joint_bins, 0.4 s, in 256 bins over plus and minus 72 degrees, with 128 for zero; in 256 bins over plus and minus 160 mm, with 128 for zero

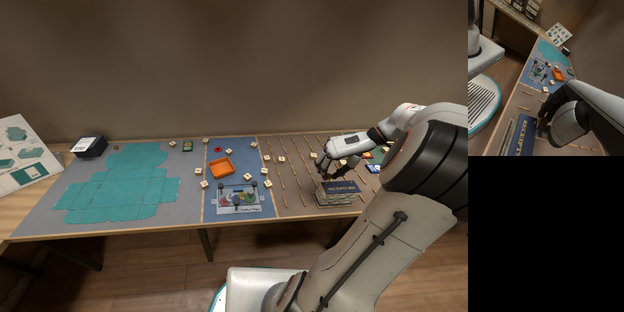R joints 39 18 94 -3 108 -160, 483 -208 898, 0 1 -100, 17 99 0, 14, tips 21 47 176, 35 82 178, 9 83 178, -14 61 79, -31 60 72. Torso joints 362. Base. Camera 23 158 1433, 72 3 -69, 3 -100 0

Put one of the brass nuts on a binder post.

129 126 132 129 126 127 0 128 128 128 128 128 128 128 128 128 128 128 128 128 128 128 128 128 128 128
